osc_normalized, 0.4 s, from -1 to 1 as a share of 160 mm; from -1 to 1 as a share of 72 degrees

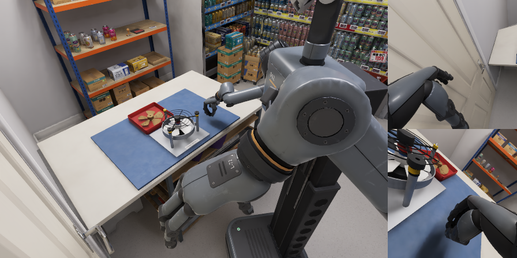R 258 -545 75, 0 1 -100, 70 -72 -1, 17, tips 17 31 123, 25 63 125, 6 65 125, -13 42 58. L 429 416 615, 0 0 -100, -100 0 0, 96, tips 17 13 122, 29 -106 123, 6 -107 125, -18 -107 121. Base. Camera 459 601 946, -6 -76 -65, -99 12 -5

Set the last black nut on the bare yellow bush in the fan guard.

[0.219, 0.023, 0.521, 0.001, 0.003, 0.378, 0.95, -0.004, -0.005, 0.007, 0.000, 0.000, 0.000, 0.000, 0.000, 0.000, -0.001, 0.005, -0.009, 0.000, 0.000, 0.000, 0.000, 0.000, 0.000, -1.00, 0.000, 0.000, 0.000, 0.000, 0.000, 0.000, 0.000, 0.000, 0.000, 0.000, 0.000, 0.000, 0.000, 0.000, -0.001]
